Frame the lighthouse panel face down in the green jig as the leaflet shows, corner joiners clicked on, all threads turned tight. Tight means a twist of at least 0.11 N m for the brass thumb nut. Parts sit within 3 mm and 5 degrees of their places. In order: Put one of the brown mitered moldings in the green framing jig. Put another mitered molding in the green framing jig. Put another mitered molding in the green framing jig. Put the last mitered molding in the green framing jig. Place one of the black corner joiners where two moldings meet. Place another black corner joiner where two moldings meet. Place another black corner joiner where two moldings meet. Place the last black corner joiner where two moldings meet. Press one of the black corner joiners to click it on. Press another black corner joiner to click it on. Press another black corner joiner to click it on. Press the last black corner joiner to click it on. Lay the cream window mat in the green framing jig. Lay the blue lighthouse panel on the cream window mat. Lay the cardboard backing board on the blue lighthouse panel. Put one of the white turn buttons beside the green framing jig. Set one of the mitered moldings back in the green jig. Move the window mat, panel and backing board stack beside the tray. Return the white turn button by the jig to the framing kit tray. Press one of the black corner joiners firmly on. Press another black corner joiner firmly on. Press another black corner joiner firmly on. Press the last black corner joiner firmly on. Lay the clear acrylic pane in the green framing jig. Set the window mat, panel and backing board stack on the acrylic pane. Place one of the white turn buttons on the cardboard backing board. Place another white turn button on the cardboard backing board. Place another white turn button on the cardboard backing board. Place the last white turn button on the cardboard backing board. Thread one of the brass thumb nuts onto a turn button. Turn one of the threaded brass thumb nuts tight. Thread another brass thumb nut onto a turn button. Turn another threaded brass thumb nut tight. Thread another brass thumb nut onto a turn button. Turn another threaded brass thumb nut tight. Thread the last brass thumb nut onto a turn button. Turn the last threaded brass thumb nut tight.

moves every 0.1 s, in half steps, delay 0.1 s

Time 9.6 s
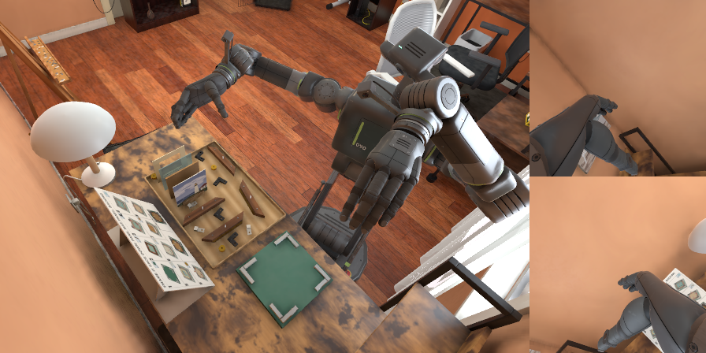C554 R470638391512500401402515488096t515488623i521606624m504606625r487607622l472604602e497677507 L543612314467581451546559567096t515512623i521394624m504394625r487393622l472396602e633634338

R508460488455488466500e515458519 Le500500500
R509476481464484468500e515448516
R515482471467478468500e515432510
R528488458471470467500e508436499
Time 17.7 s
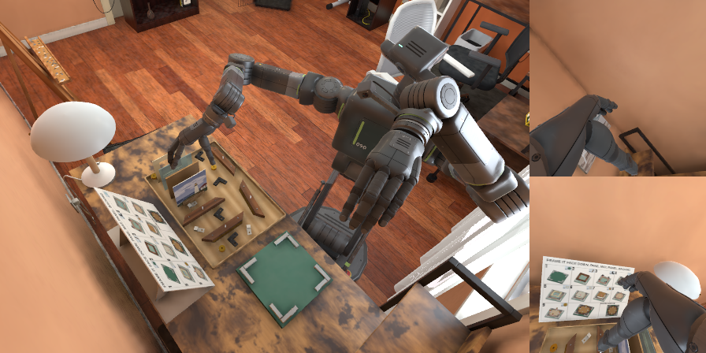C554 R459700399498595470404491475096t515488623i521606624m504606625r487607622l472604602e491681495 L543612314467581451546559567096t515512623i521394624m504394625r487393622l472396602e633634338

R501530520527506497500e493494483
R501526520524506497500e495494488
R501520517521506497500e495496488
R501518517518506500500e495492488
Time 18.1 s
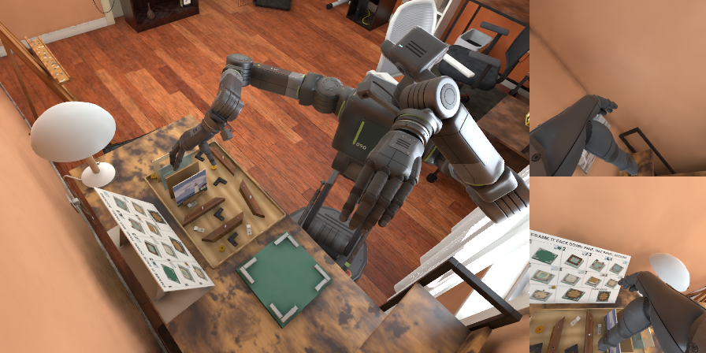C554 R459705403500599485403496478096t515488623i521606624m504606625r487607622l472604602e490680493 L543612314467581451546559567096t515512623i521394624m504394625r487393622l472396602e633634338

R502514515516504500500
R504508514514504499500
R502506513511504499500
R502504510510502501500
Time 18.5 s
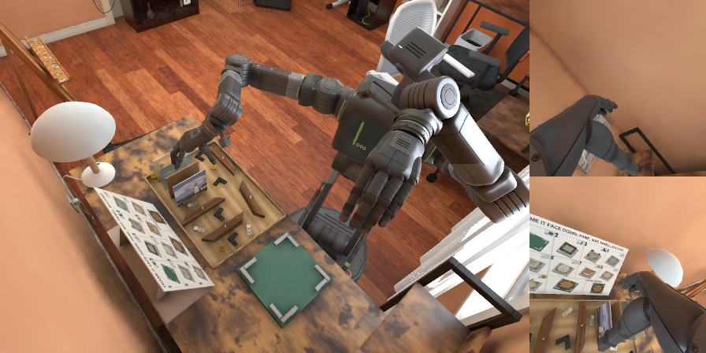C554 R459708407500600497402499481096t515488623i521606624m504606625r487607622l472604602e489679490 L543612314467581452546559567096t515512623i521394624m504394625r487393622l472396602e633634338

R502502507507500501500e498490499
Re502494501
R503498503
hold
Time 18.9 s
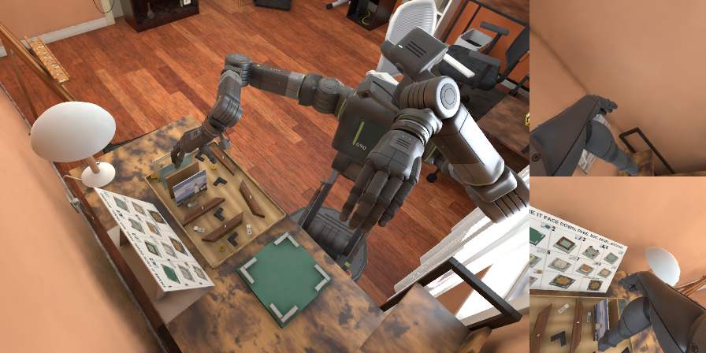C554 R459709408500600500402500481096t515488623i521606624m504606625r487607622l472604602e489678490 L543612314467581451546559567096t515512623i521394624m504394625r487393622l472396602e633634338

R503498500500502500500
R503496500
hold
hold
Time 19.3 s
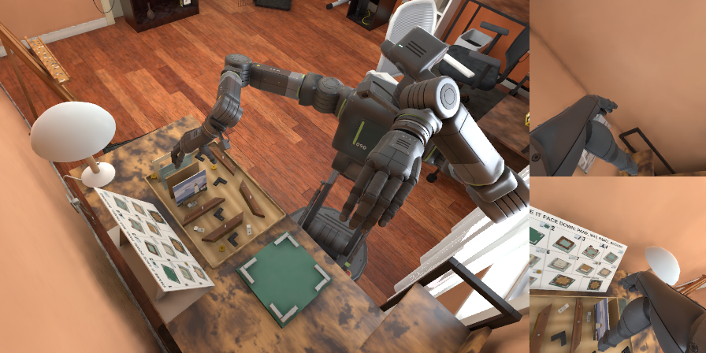C554 R459709408500600500402500482096t515488623i521606624m504606625r487607622l472604602e489679490 L543612314467581452546559567096t515512623i521394624m504394625r487393622l472396602e633634338

Ri501500500r500492501l500499501
Ri502500500m501500500r500462496l502480507
Ri502500500m502500500r502438471l505448498
Rm502500500r502449450l507439471
Rr503477453l505462452
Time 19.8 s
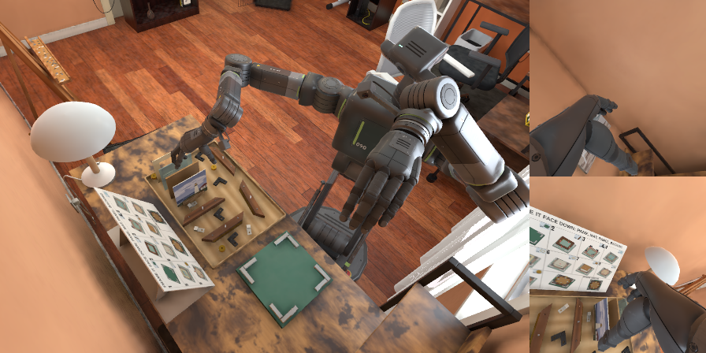C554 R459709408500600500402500482096t515488623i523605624m505606625r487563614l474577609e489679490 L543612314467581451546559567096t515512623i521394624m504394625r487393622l472396602e633634338

Rl502489465
Rl500501484
Rr500500498
R504498501500506500500r500500499
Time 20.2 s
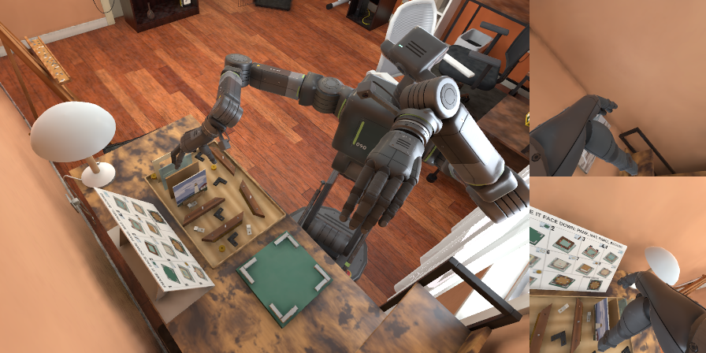C554 R459709408500600500402500482096t515488623i523606624m506606625r490540567l479539562e489679490 L543612314467581451546559567096t515512623i521394624m504394625r487393622l472396602e633634338

R504498501500518500500l500500499
R503498500500528500500
R503498500500536500500
R503496500500538500500
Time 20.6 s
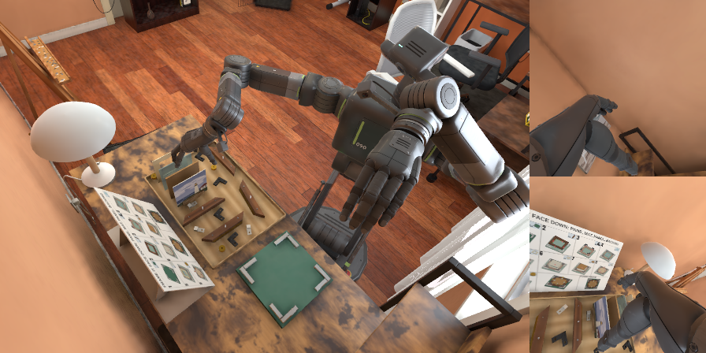C554 R459709408500600500400500493096t515488623i523606624m506606625r490540567l478539560e488679487 L543612314467581451546559567096t515512623i521394624m504394625r487393622l472396602e633634338

R504496501500538500500
R504498501500540500500
R504498501500540500500
R504498501501538498500e495484464
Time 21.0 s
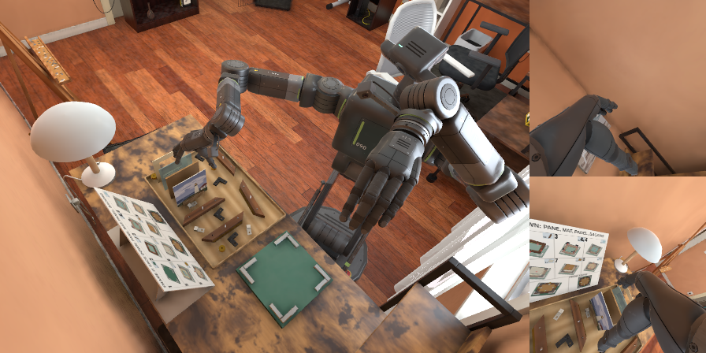C554 R459709408500600499403500523096t515488623i523606624m506606625r490540567l478539560e486679479 L543612314467581451546559567096t515512623i521394624m504394625r487393622l472396602e633634338

R504498501501538498500e497462473 Le499498502
R503496500500538500500e500446476 Le499502502
R504498501502538501500e503444476
R503498503502540501500e504446474
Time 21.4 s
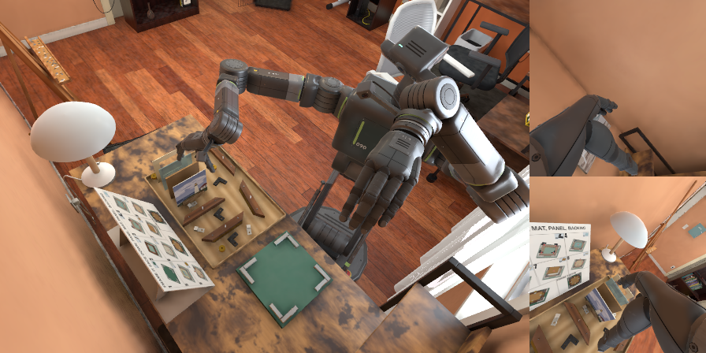C554 R459709408500600500412500548096t515488623i523606624m506606625r490540567l478539560e486670473 L543612314467581452546559567096t515512623i521394624m504394625r487393622l472396602e633634338

R503502503500540500500e504458474
R503522503500536500500t500505501i500491501m500494500e502474473
R504552501500534500500t500511501i500486501m500489500e500494473
R503582500500526500500t500511501i500487500m500488500e496518478
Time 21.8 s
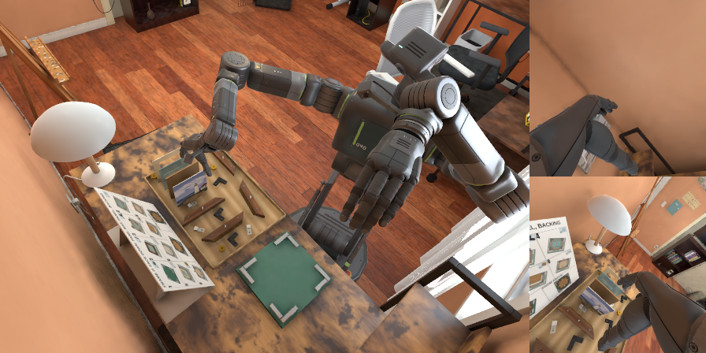C554 R459711409500600500426500567096t515489623i523603625m506605625r490540567l478539560e486664469 L543612314467581451546559567096t515512623i521394624m504394625r487393622l472396602e633634338

R503600500500516500500t500512500i501489500m500488500e495530485
R503610500t500512500i501488500m500488500e495536488
R504612501t500512500i500487500m500488500e495536488
R504610501t500512500i500489500m500488500
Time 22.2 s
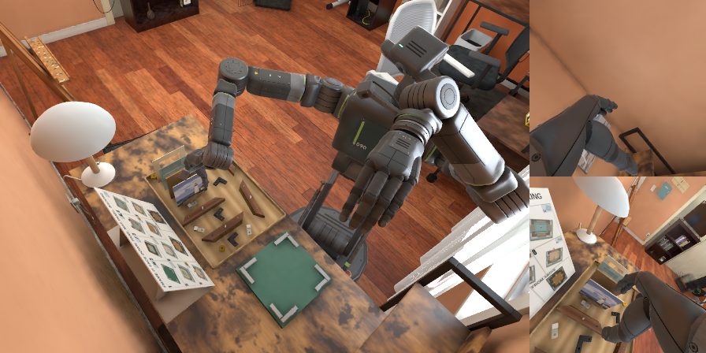C554 R459730409500600500436500576066t515505624i524585625m506588625r490540567l478539560e486669465 L543612314467581451546559567096t515512623i521394624m504394625r487393622l472396602e633634338

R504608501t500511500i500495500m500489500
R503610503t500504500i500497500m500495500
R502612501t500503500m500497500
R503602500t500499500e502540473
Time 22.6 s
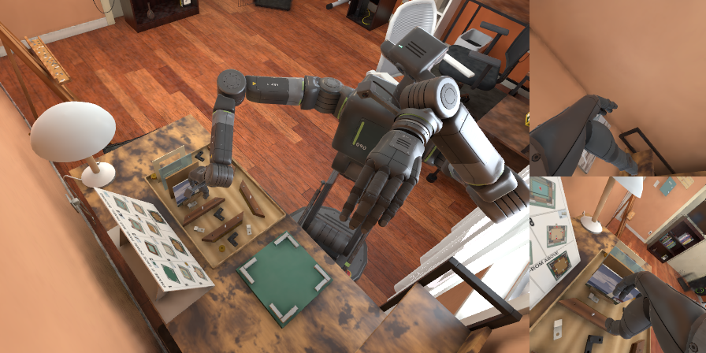C554 R459753409500600501435499576042t515518624i524575625m506575625r490540567l478539560e485678462 L543612314467581451546559567096t515512623i521394624m504394625r487393622l472396602e633634338

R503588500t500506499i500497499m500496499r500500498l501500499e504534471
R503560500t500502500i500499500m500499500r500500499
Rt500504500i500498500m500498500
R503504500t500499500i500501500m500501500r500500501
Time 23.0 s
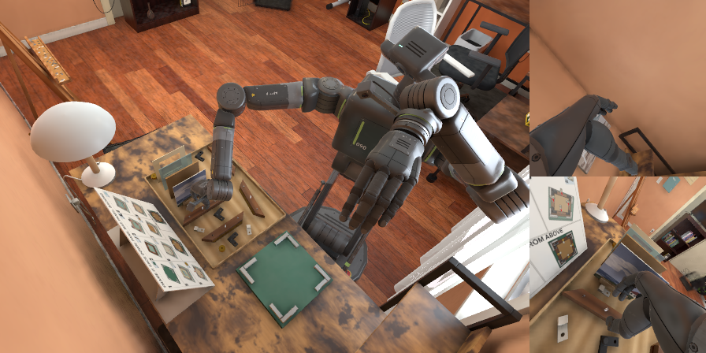C554 R459772409500600501435499576036t515521624i524572625m506572625r490540565l479539559e486685456 L543612314467581451546559567096t515512623i521394624m504394625r487393622l472396602e633634338

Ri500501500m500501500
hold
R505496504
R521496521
